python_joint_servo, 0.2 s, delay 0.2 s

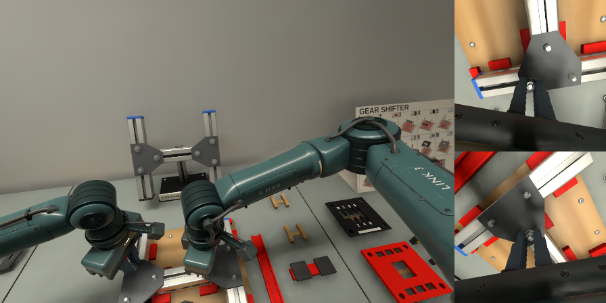R joints 86 18 -103 116 -100 79 -148, 324 -13 921, 0 0 -100, -92 39 0, 12. L joints 64 46 -78 123 71 -93 141, 355 157 921, 0 0 -100, -92 39 0, 12. Torso joints 439. Base. Camera 115 -16 1383, 79 -15 -59, -18 -98 0
right.servo_j([1.502, 0.317, -1.796, 2.021, -1.741, 1.376, -2.579])
right.gripper.move(0.012)
left.servo_j([1.114, 0.809, -1.365, 2.151, 1.239, -1.631, 2.465])
left.gripper.move(0.012)
torso.move(0.439)
base.move(0.000, 0.000, 0.000)

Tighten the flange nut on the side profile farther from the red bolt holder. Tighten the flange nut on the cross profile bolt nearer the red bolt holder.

right.servo_j([1.476, 0.321, -1.769, 2.021, -1.757, 1.407, -1.837])
right.gripper.move(0.000)
left.servo_j([1.178, 0.817, -1.435, 2.153, 1.262, -1.589, 1.735])
left.gripper.move(0.000)
